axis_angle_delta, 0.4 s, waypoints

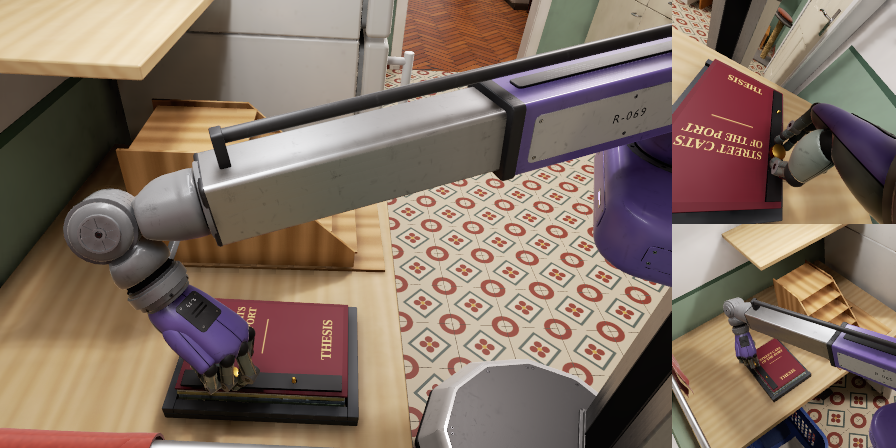R 530 495 63, 0 0 -100, -100 0 0, 19, tips 15 30 122, 24 64 123, 6 64 124, -9 31 79, -18 33 70. Base. Camera 288 774 576, 29 -73 -62, -92 -40 4

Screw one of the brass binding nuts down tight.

position: 0.0 0.0 0.0; rotation: 0.00 0.00 -1.00 28.8; gripper: 0.0; thumb: 0.2 1.8 -0.6; index: -0.2 -1.1 -0.2; middle: -0.1 -1.1 -0.4; ring: 0.0 -0.1 -0.6; little: 0.2 -0.1 -0.5
base: 0.0 0.0 0.0
